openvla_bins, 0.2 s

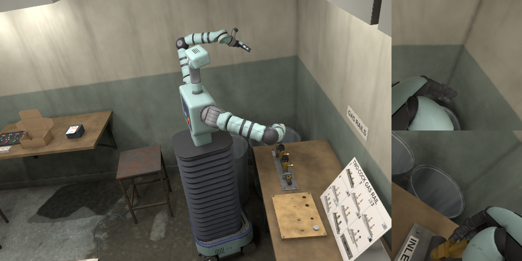R 542 93 2030, 15 84 52, 33 -54 77, 17, tips 11 24 104, 17 55 105, 2 53 104. L 350 -535 2051, 83 54 -10, -25 21 -94, 81, tips 13 10 103, 18 -89 104, 3 -89 105. Base. Camera 1287, -16 -83 -53

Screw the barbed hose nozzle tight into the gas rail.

128 128 128 137 184 164 7 128 128 128 128 128 128 128 128 128 128 128 127 128 128 128 255 128 128 128 128 128 128 128 128 128 128 128 128
